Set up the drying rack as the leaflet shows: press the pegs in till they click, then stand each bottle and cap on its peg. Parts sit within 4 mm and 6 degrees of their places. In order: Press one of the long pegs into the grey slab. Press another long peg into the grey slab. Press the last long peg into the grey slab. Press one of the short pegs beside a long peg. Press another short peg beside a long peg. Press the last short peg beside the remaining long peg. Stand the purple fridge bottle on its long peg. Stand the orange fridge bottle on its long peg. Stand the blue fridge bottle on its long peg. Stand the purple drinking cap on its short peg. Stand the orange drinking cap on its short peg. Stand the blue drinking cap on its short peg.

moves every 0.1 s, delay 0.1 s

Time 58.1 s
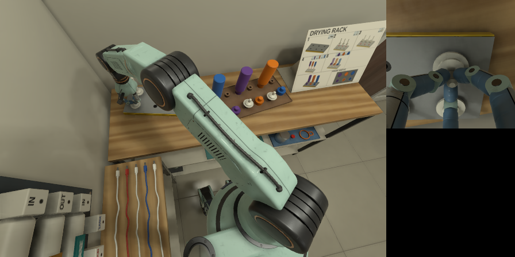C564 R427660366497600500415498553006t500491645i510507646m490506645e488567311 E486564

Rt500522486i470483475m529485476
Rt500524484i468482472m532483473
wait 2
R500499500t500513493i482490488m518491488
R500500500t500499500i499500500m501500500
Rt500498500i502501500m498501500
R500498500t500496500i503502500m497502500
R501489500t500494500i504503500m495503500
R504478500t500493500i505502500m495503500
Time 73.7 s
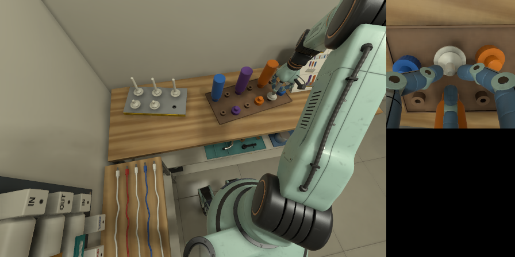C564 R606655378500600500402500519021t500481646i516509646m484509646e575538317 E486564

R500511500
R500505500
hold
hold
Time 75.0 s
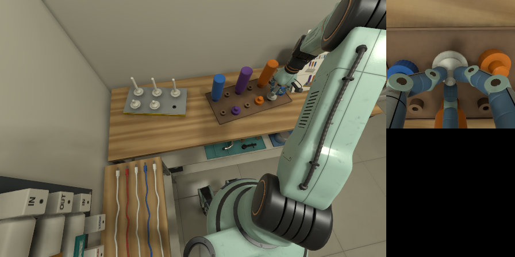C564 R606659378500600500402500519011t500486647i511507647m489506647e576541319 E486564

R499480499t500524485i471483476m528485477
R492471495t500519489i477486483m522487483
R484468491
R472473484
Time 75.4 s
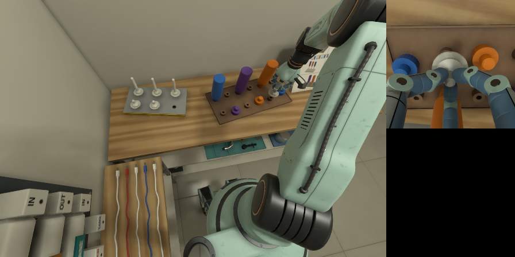C564 R603650377500600500402500519007t500488646i509506646m490506645e574536316 E486564

R461484478499501500500t500520489i476486482m523487483
R456493475499502500500
R454499473499504500500t500522486i473484478m526485479
R454503473500505500500t500519488i476485482m523486482
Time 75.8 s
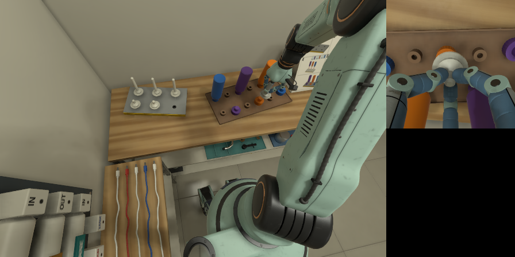C564 R586644367501600500402500521006t500488646i509506646m490506645e565525307 E486564

R454504474500504500500t500522486i474484479m526485479
R454503474499504501500t500524484i471482475m529483475
R453503475499505501500t500525483i470481473m530482474
R451504479500505501500
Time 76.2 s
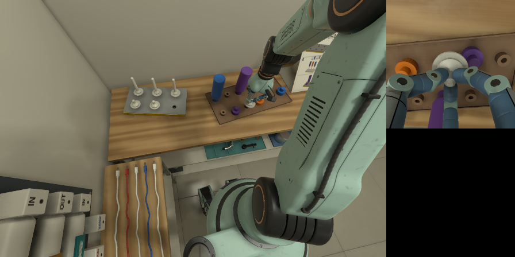C564 R566645355501600500404501528006t500489645i509506646m490506645e555518300 E486564

R450504484500504501500
R448503490499504500500
R447503496499505500500
R447504502500505501500
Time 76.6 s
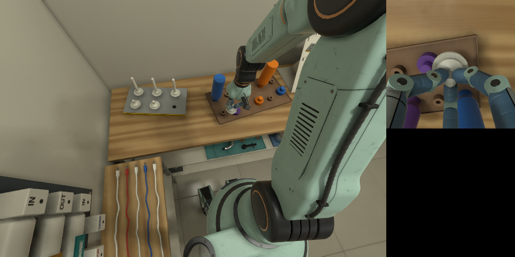C564 R543647349501600500406501535006t500489645i509506646m490506645e546516296 E486564

R447504507500504501500
R448504511500504501500
R449503513500505501500
R448503514500505501500
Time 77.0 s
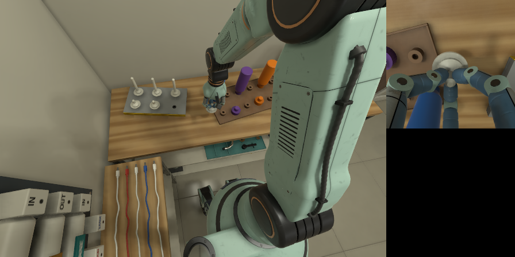C564 R520649353501600500409501541006t500489645i509506646m490506645e537519299 E486564

R448504514500504501500
R448504514500504501500
R448504514500505501500
R449504514500505501500
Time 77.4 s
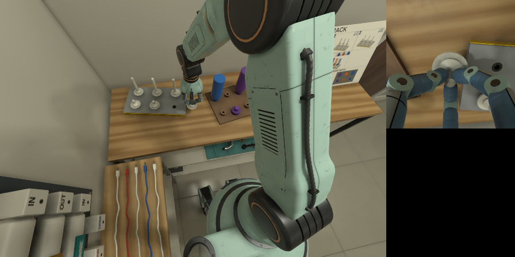C564 R497650359501600500412501548006t500489645i509506646m490506645e526525304 E486564

R451506513500504501500
R463509509501503501500
R476512506
R489508503t500523485i473482477m528483476
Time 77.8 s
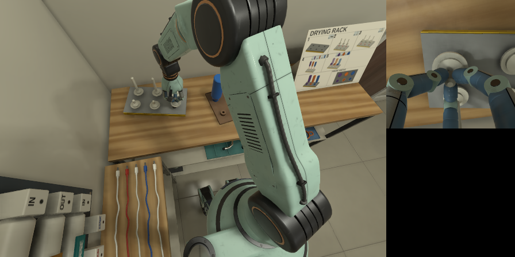C564 R478653364501600500415501553006t500489645i509506646m490506645e516534308 E486564

Rt500517490i479486484m522486484
hold
R500500500t500518490
hold
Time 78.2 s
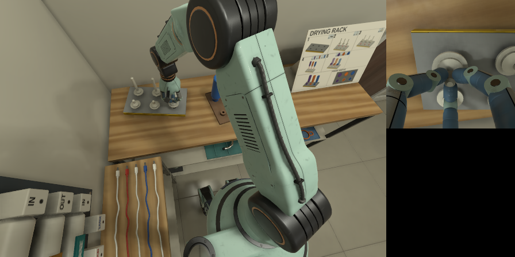C564 R476654364500600500415500553007t500488646i509506646m490505645e514536309 E486564

R500502500
R501503499
R501503499
R500503499
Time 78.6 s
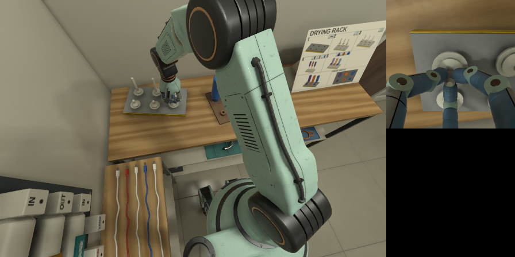C564 R476655364500600500415500553007t500488646i509505646m490505645e514536310 E486564

R500504500
R500505500
R500506500
R500506500
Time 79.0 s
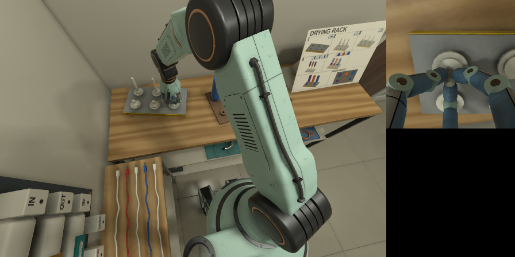C564 R476657364500600500415500553007t500488646i509505646m490505645e513537310 E486564

R500506500t500520488i478485483m523486482
R500508500t500523486i475483480m526484479
R500508500t500525483i472482476m529483475
R500508500t500526483i471481475m530482474
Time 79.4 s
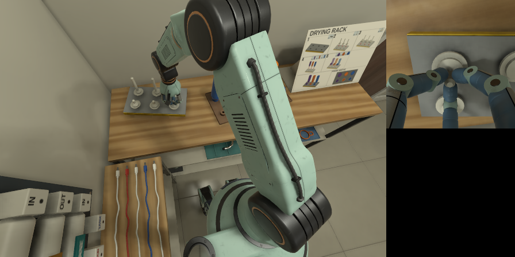C564 R476659364500600501415500553006t500488646i509505646m490505645e513538311 E486564

R500510500
R500511500
R500507500
R500502500i469482473m530483475
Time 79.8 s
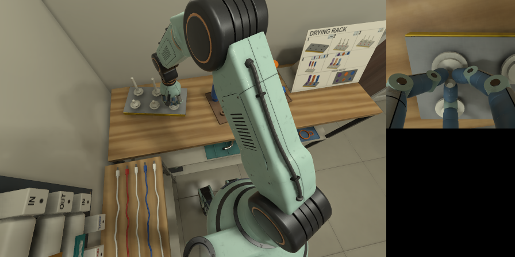C564 R476660364500600501415499553006t500489645i509505645m491506645e512539312 E486564

R500500500
R500498500
R500497500
Rt500522486i472483476m527484477
Rt500525484i469481473m530482474
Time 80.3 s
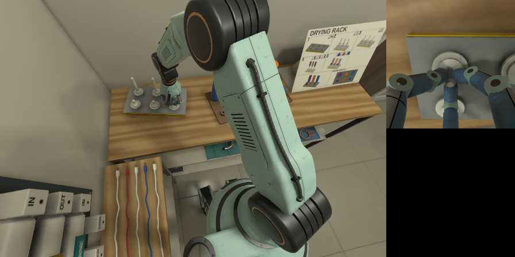C564 R476660364500600500415500553006t500488646i509505646m490506645e513539311 E486564

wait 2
R500499500t500513493i483490489m517490489
R500500500t500500499i499500500m501500500
Rt500498500i502501500m498501500
R500498500t500496500i503502500m497502500
R501487500t500490500i510506500m491505500
R501473500t500477500i523513499m479512500
R503460498t500475500i524514500m477513500
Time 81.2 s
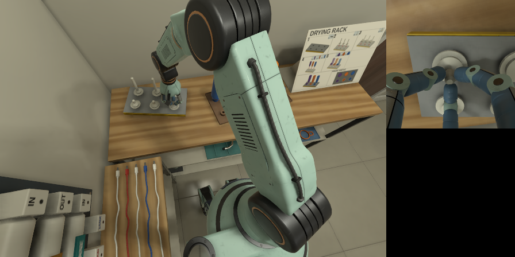C564 R477657364500600500415500553015t500483646i513508646m487508646e513537310 E486564

R506451497t500482500i518510500m482510500
R515452493500502501500
R524459490500505503500
R535472486500506504500m499501501
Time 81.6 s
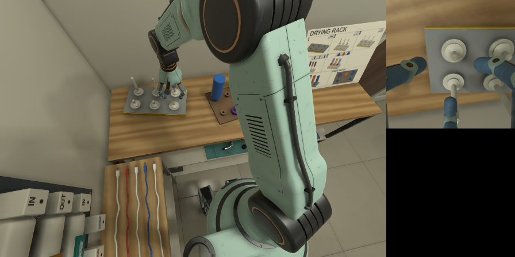C564 R480638362499600501416498554065t500459646i535520646m465520646e520526302 E486564

R544485485500506505500
R550492493501506505500
R554494503501507505500
R553495513500507504500
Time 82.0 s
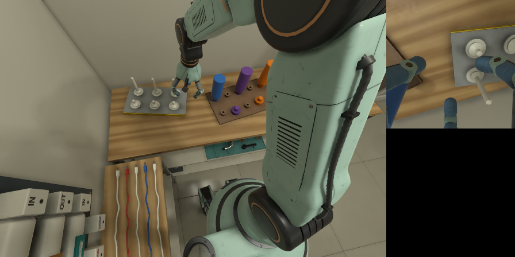C564 R498629357491600503421491561067t500459646i536521646m464521647e533515292 E486564

R551494520501506504500
R549494524501506504500
R549495526501507505500
R548495528501507505500
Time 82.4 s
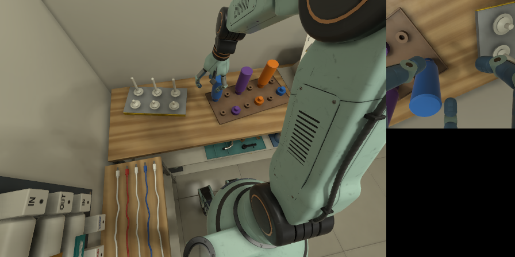C564 R521627365484599505429485569067t500459646i536521646m464521647e542514292 E486564

R549495528501506504500
R548495528502506504500
R548495528502507504500
R548495527502507505500
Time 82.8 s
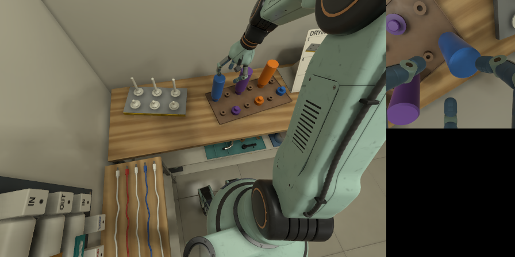C564 R542624377477597509437479575067t500459646i536521646m464521647e550517299 E486564

R546497525501506505500
R537502521501505503500
R524507514501504502500
R511506507
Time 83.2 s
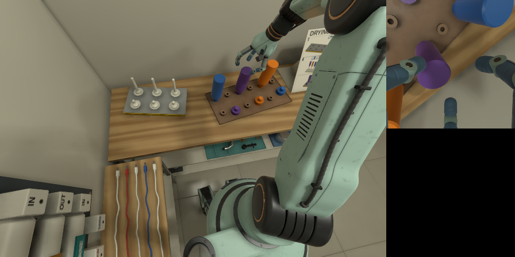C564 R562623388472595512446473580067t500459646i536521646m464521647e559523306 E486564

hold
R500500500
hold
R500501500
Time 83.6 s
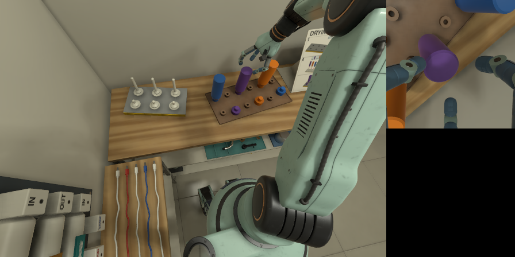C564 R565625390471595514448472581067t500459646i536521646m464521647e561525308 E486564

R501509500
R502518501
R502524501
R500525500
